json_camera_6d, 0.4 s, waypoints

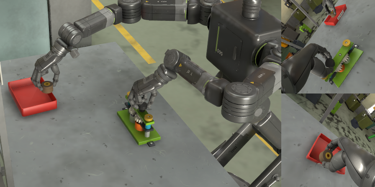R -361 -33 1815, -6 82 57, -90 20 -39, 37, tips 14 21 124, 24 73 125, 5 73 125, -10 43 56, -22 42 51. L 6 40 1683, -7 82 57, 100 5 4, 26, tips 14 -25 124, 24 -65 125, 7 -66 125, -10 -43 56, -22 -42 51. Base. Camera 1106, 6 -82 -57
{"right": {"position": [-0.361, -0.033, 1.815], "rotation": [0.435, 0.534, -0.725, -0.899, 0.204, -0.389], "gripper": 0.037, "thumb": [0.014, 0.021, 0.124], "index": [0.024, 0.073, 0.125], "middle": [0.005, 0.073, 0.125], "ring": [-0.010, 0.043, 0.056], "little": [-0.022, 0.042, 0.051]}, "left": {"position": [0.006, 0.040, 1.683], "rotation": [-0.005, -0.569, 0.823, 0.998, 0.051, 0.041], "gripper": 0.026, "thumb": [0.014, -0.025, 0.124], "index": [0.024, -0.065, 0.125], "middle": [0.007, -0.066, 0.125], "ring": [-0.010, -0.043, 0.056], "little": [-0.022, -0.042, 0.051]}, "base": [0.000, 0.000, 0.000]}

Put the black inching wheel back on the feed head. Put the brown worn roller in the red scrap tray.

{"right": {"position": [-0.361, -0.033, 1.815], "rotation": [0.435, 0.534, -0.725, -0.899, 0.205, -0.388], "gripper": 0.022, "thumb": [0.018, 0.061, 0.108], "index": [0.021, 0.051, 0.119], "middle": [0.005, 0.051, 0.117], "ring": [-0.011, 0.043, 0.056], "little": [-0.022, 0.042, 0.051]}, "left": {"position": [0.006, 0.056, 1.694], "rotation": [-0.005, -0.568, 0.823, 0.998, 0.043, 0.036], "gripper": 0.011, "thumb": [0.019, -0.064, 0.107], "index": [0.021, -0.044, 0.117], "middle": [0.006, -0.046, 0.117], "ring": [-0.010, -0.044, 0.056], "little": [-0.021, -0.042, 0.051]}, "base": [0.000, 0.000, 0.000]}
